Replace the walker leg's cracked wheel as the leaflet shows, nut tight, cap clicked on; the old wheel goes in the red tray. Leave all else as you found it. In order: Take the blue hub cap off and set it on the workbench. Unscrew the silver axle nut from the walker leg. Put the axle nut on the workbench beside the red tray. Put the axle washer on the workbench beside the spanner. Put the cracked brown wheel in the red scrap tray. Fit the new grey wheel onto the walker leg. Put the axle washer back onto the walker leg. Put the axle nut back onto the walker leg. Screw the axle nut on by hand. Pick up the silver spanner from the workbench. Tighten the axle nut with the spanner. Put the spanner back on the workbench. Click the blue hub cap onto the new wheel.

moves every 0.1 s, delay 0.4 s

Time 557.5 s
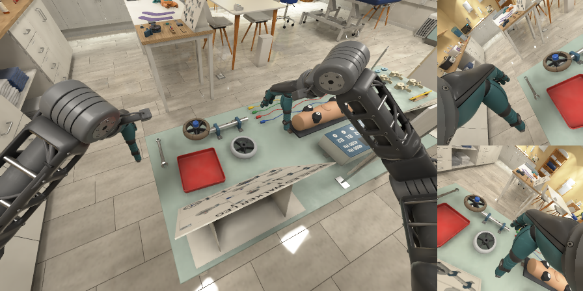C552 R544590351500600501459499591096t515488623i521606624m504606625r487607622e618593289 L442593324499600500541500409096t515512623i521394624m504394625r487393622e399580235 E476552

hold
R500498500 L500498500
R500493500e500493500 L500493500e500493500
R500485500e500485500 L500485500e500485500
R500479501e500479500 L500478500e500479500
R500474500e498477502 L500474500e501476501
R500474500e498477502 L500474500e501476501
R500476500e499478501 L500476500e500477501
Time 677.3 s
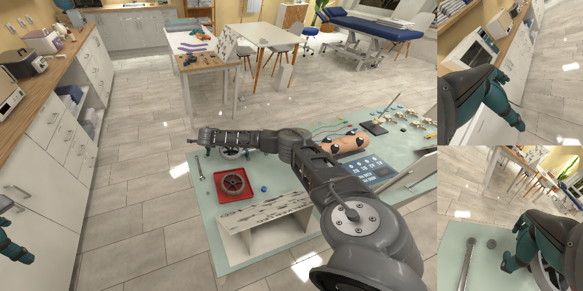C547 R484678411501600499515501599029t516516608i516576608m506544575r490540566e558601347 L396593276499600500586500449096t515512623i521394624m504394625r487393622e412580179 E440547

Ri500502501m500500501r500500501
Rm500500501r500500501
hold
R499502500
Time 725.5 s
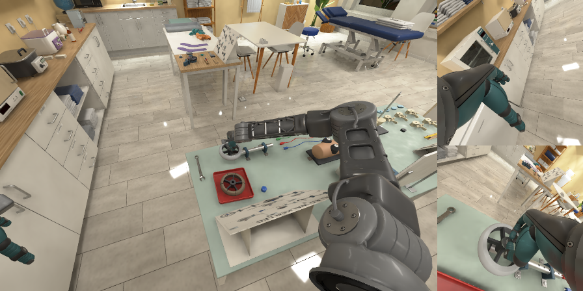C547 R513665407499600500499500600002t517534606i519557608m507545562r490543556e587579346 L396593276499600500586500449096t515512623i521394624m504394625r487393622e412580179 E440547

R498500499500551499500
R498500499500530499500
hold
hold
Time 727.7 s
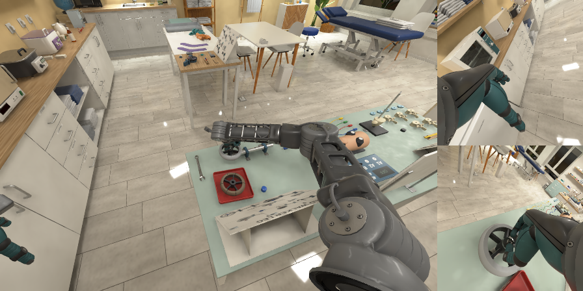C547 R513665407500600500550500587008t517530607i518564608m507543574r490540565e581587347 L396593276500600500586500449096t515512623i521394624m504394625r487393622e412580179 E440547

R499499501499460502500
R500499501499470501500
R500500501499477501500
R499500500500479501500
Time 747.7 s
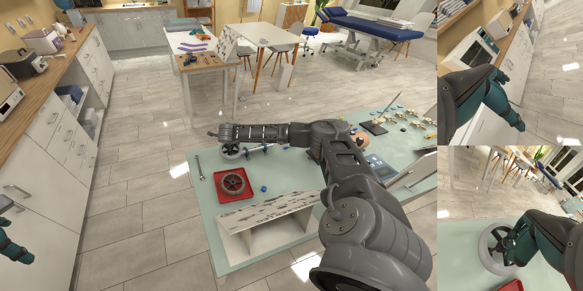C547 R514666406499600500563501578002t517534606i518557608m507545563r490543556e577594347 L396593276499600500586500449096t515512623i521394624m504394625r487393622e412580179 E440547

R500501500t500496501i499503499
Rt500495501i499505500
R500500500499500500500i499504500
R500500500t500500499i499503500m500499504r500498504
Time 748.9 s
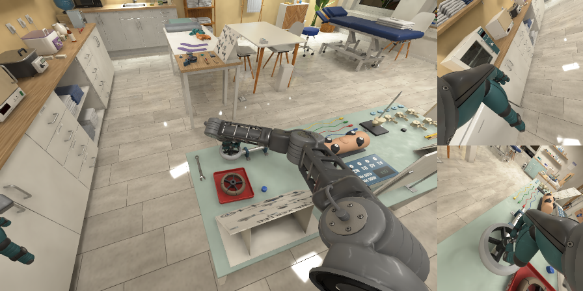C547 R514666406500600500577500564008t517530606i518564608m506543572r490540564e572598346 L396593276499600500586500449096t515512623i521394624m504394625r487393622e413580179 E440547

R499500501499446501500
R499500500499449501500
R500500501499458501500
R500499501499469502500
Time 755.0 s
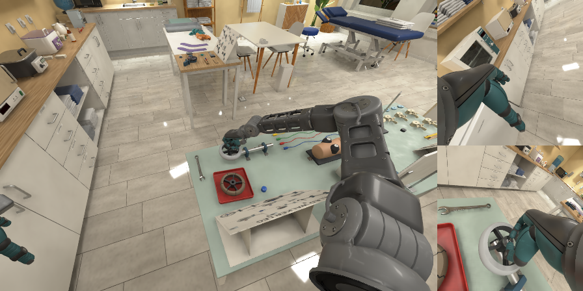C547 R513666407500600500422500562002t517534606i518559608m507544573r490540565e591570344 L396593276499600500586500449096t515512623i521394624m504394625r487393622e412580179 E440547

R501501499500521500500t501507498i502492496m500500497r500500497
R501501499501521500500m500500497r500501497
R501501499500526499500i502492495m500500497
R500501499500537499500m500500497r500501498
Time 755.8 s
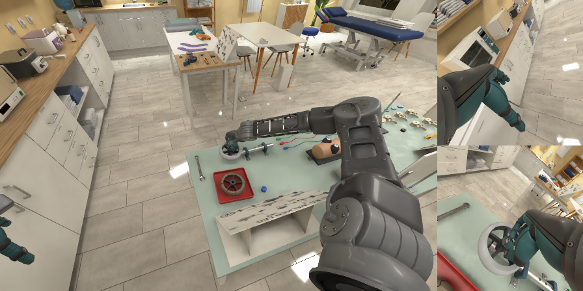C547 R514666407500600499470501595001t518534606i519558608m507544565r490542558e590573345 L396593276499600500586500449096t515512623i521394624m504394625r487393622e412580179 E440547

R499500499500558499500
R499500499500558498500
R499500498500553498500
R499501498499532499500
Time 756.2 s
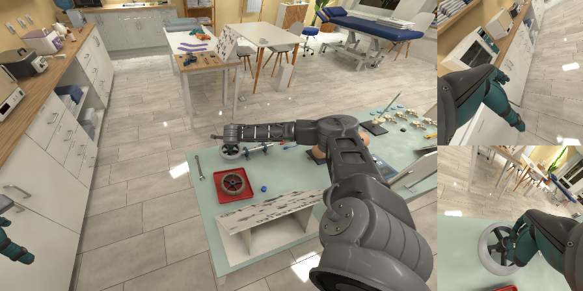C547 R514666406499600500547501588002t517534606i519557608m507545563r490543556e582591346 L396593276499600500586500449096t515512623i521394624m504394625r487393622e412580179 E440547

R500501499499512499500
hold
R500501500500500500500
hold
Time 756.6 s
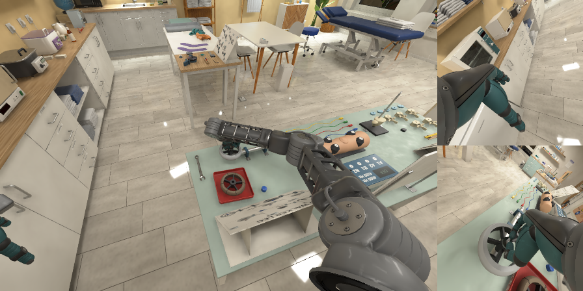C547 R513666406500600500592500538002t517534606i519558608m507545563r490543556e565604346 L396593276499600500586500449096t515512623i521394624m504394625r487393622e413580179 E440547

hold
Rt501505497i500495497
Rt500501499i500498499
Rt500499500i500501500
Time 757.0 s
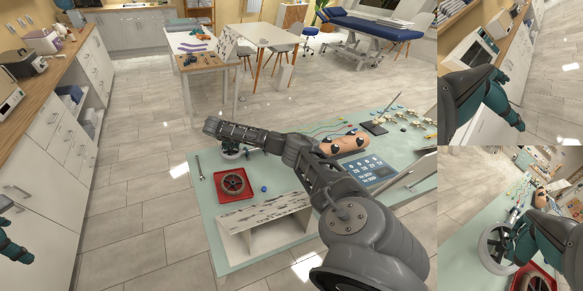C547 R513666405500600500593500537002t517534606i519557608m507545563r490543556e564604345 L396593276499600500586500449096t515512623i521394624m504394625r487393622e412580179 E440547

Rt500496501i500504500
Rt500495501i500505500
hold
Rt500500499i499503500m500499504r500499504
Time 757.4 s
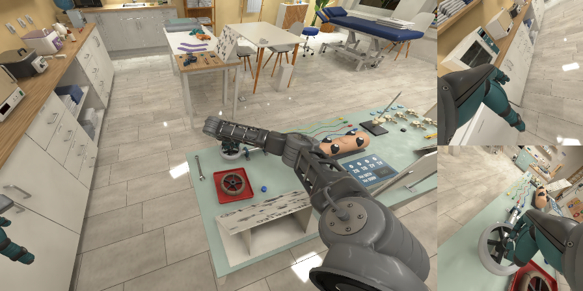C547 R513666405500600500593500537002t517534606i519558608m507545563r490543556e564604345 L396593276499600500586500449096t515512623i521394624m504394625r487393622e412580179 E440547

Rt500501499i499501500m500499506r500499505
R500500500500495500500m500500506r500499506
R501500501500475500500m499500506r500499506
R501500502500454500500m499499505r500499505
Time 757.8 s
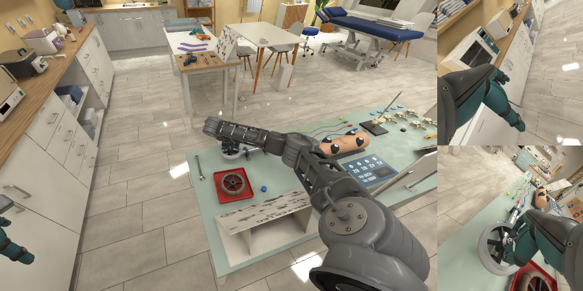C547 R513666405500600500593500537009t517529607i519563608m507545564r490542557e564604345 L396593276499600500586500449096t515512623i521394624m504394625r487393622e412580179 E440547

R502500501500444500500m500499504e547460502
R501500501499442501500m500500502
R500500502499442501500
R499500501499443501500
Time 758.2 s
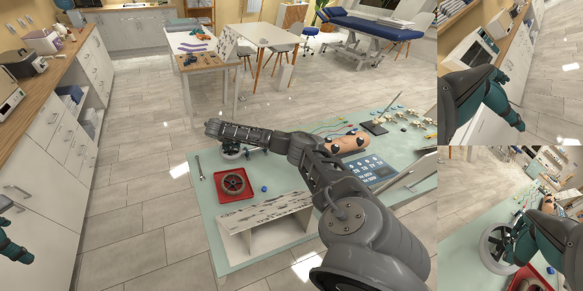C547 R514666406500600500575500566008t517530606i518563608m506544572r490540565e573600346 L396593276499600500586500449096t515512623i521394624m504394625r487393622e413580179 E440547

R499500501499446501500
R499500501499450502500
R500500501499460502500
R500499501500471501500
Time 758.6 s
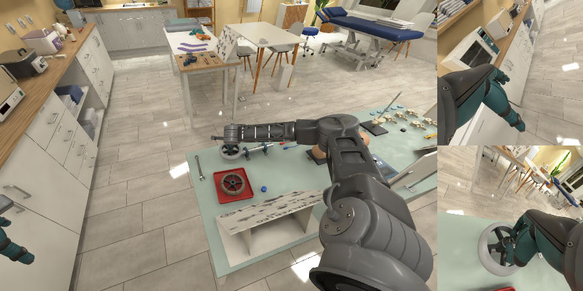C547 R513666406501600500502500600008t517530606i518563608m506543574r490540566e588580345 L396593276499600500586500449096t515512623i521394624m504394625r487393622e412580179 E440547

R500500501500478501500
R500500501499480501500
R500500501499480501500
R499499501500481501500t500505500i500495500
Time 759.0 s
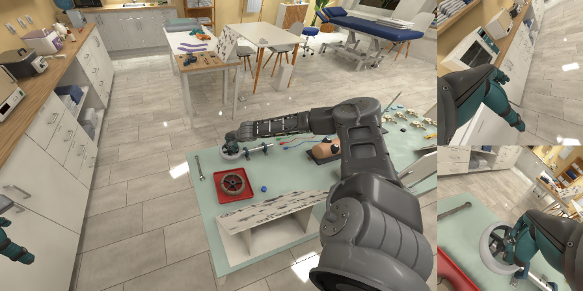C547 R513666407501600500446500584008t517530606i518563608m506543574r490540566e591570344 L396593276499600500586500449096t515512623i521394624m504394625r487393622e412580179 E440547

R499500500500487500500
R500500500500495500500i500495500
Rt501498500i501495500
Rt500499499i500498499
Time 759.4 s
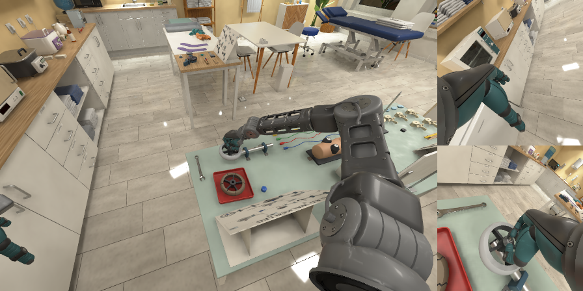C547 R513666407500600500424500566006t517531606i518562608m506543574r490540566e591570344 L396593276499600500586500449096t515512623i521394624m504394625r487393622e412580179 E440547

Rt501503498i501496497m500500498r500500498
Rt500507497i501494495m500500497r500500497
Rt501506497m500500497
R500500499500501500500t501506498i502491496m500500497r500500497
R501500499500508500500m500500497r500500497
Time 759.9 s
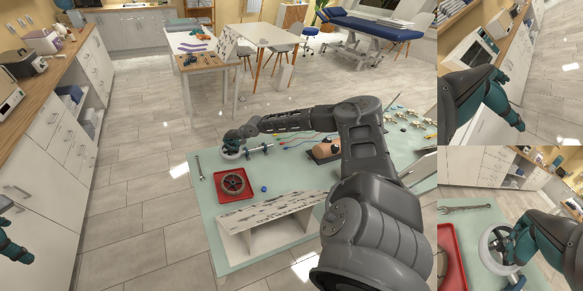C547 R513666407500600500422500562002t518533606i518558608m506543573r490540565e591570344 L396593276499600500586500449096t515512623i521394624m504394625r487393622e412580179 E440547

R501500499500516500500m500500497
R501501499500520499500m500500497r500500497
R501501499500521499500
R500501499501521500500m500500497r500501497
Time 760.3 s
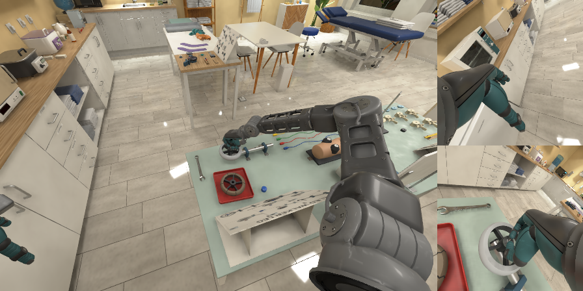C547 R513666407500600500424500566001t518535606i519558608m506544569r490540561e591570344 L396593276499600500586500449096t515512623i521394624m504394625r487393622e412580179 E440547

R500501499501525500500
R501500499500536500500
R501500498500546500500m500501498r499501499
R500500498501553499500
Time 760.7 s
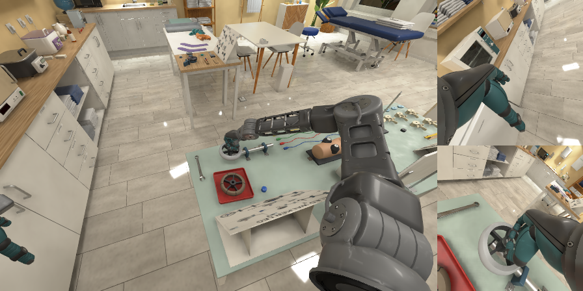C547 R513666407500600499446500584001t518534606i519558608m506544566r490541558e591570344 L396593276499600500586500449096t515512623i521394624m504394625r487393622e412580179 E440547

R500500498501557499500
R500500498501558499500
R499500498501558499500e459548501
R499500498500558499500
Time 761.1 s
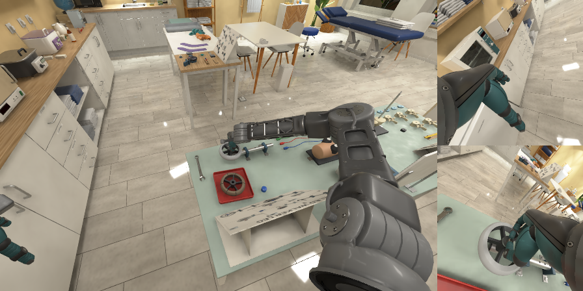C547 R514666406500600499505501600002t518534606i519558608m506544563r490542556e588580345 L396593276499600500586500449096t515512623i521394624m504394625r487393622e412580179 E440547

R499499499500554499500t500505498i500494497r500501500
R499500499500535499500t500502499i500498499
R500500499500514499500t500499500i500501500r500499500
Rt500496501i500503499r500499500
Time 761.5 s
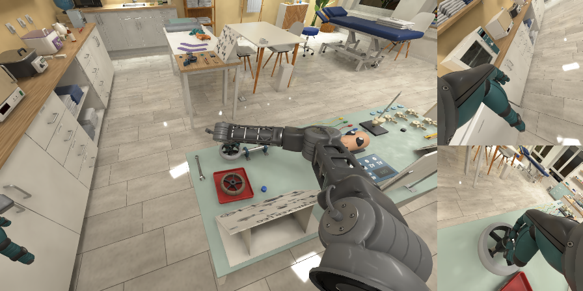C547 R514666406499600500577501564002t518534606i519557609m506545563r489542556e573600346 L396593276499600500586500449096t515512623i521394624m504394625r487393622e412580179 E440547

Rt500495501i500504499
Rt500496500
Rt500500499i500503500m500499504r500499504
Ri499502500m500498507r501499505
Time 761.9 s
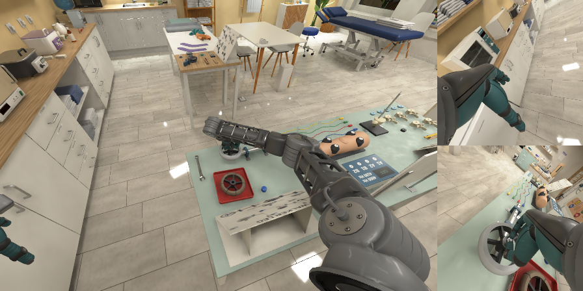C547 R513666405499600500593501537004t518532606i519559608m506545563r489542556e564605345 L396593276499600500586500449096t515512623i521394624m504394625r487393622e412580179 E440547

R500500500500496500500t500501500m500498507r501498506
R500500501500477500500m500500506r500499506
R501500502500456500500m500501504
R502500502500445500500m500501503
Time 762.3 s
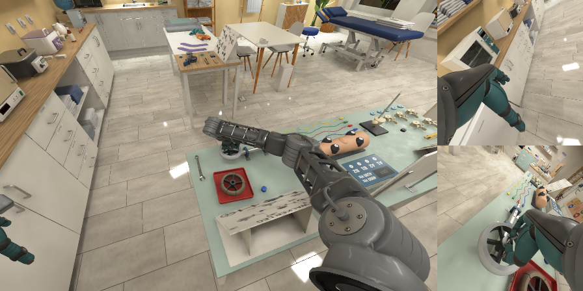C547 R514666405500600500593500537008t518530606i518563608m506543567r490541559e564605345 L396593276499600500586500449096t515512623i521394624m504394625r487393622e412580179 E440547

R501500502500443501500
R499500502499442501500r500500501
R499500502499443501500
R499500501499446502500
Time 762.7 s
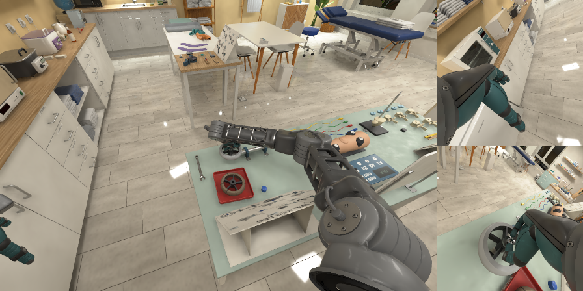C547 R514666406501600500562500579008t518530606i518564608m506543573r490540565e577597346 L396593276499600500586500449096t515512623i521394624m504394625r487393622e413580179 E440547

R499499501499449502500
R500499501499458501500
R500499501500470501500
R499500501500478501500
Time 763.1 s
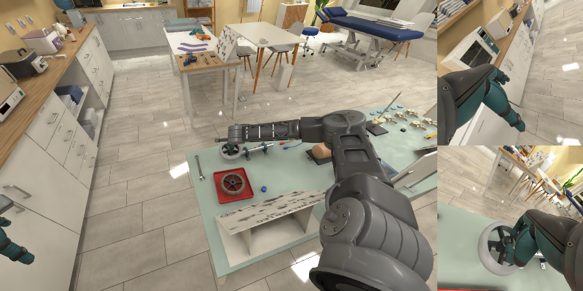C547 R513667407501600500485500599008t518530606i518564608m506543574r490540566e589577345 L396593276499600500586500449096t515512623i521394624m504394625r487393622e412580179 E440547

R500500501499480501500
R500500501499480501500
R500500501500481501500t500503500
R499500500500487501500t500505500
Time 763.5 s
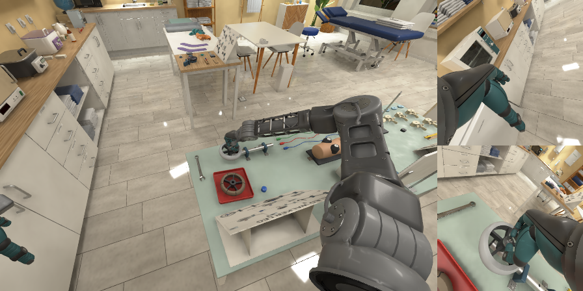C547 R513667407501600500440500580008t518530606i518564608m506543574r490540566e591569344 L396593276499600500586500449096t515512623i521394624m504394625r487393622e412580179 E440547

R499500500500494500500
hold
R500500500t500499499i500498499
Rt500501498i501495498m500500498r500501498
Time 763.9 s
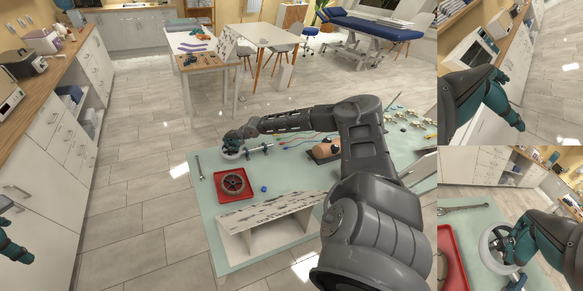C547 R513666407500600500423500563006t518533606i518564608m506543574r490540566e591570345 L396593276499600500586500449096t515512623i521394624m504394625r487393622e412580179 E440547

Rt500505497i501493497m500500497r500500497
Ri501494497m500500497
Rt501506498i501495498m500500497r500500497
Rm500500497r500500497
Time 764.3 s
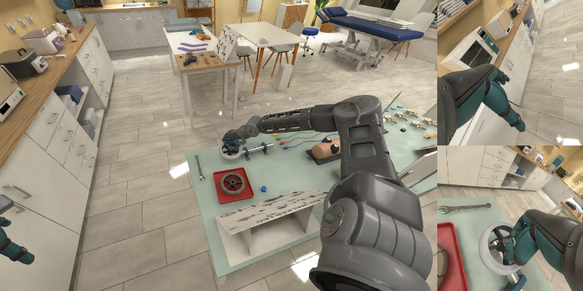C547 R513666407500600500422500562004t518533606i518562607m506543573r490540566e591570345 L396593276499600500586500449096t515512623i521394624m504394625r487393622e412580179 E440547

Rt501506498i501494498m500500497
R500500499500507500500m500500497r500501497
R500501499500515500500m500500497
R500501499500519500500t500507497i501493497m500500497r500501497
